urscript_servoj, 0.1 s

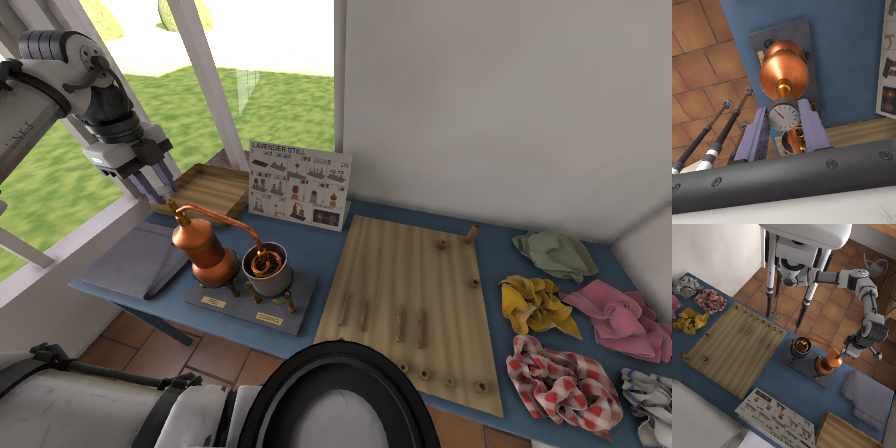R joints -92 109 75 87 -109 -106 104, 608 370 401, 0 0 -100, 97 -25 0, 32. Torso joints 670. Base. Camera 249 2 700, 68 2 -74, 3 -100 0
servoj([-1.5995, 1.9047, 1.3042, 1.5138, -1.8979, -1.8442, 1.8224])
rq_move(180)
set_torso([0.670])
set_base([0.000, 0.000, 0.0000])

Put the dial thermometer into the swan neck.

servoj([-1.6035, 1.8919, 1.3090, 1.5296, -1.8885, -1.8356, 1.8162])
rq_move(255)
